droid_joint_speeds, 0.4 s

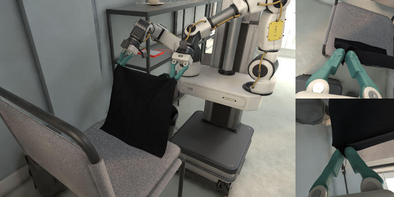R joints 118 79 120 135 93 -67 -142, 385 -363 755, 68 -15 -72, 21 98 0, 2. L joints -93 -1 -39 119 -53 45 87, 386 -82 754, 70 0 -72, 0 -100 0, 2. Torso joints 293. Camera 1052 268 1075, -71 -51 -49, -58 81 -2

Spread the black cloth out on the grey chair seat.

[-0.21, -0.21, 0.31, -0.41, 0.23, -0.18, -0.08, 1.00, 0.06, -0.17, 0.06, -0.36, 0.10, 0.27, -0.46, 0.99, 0.000]
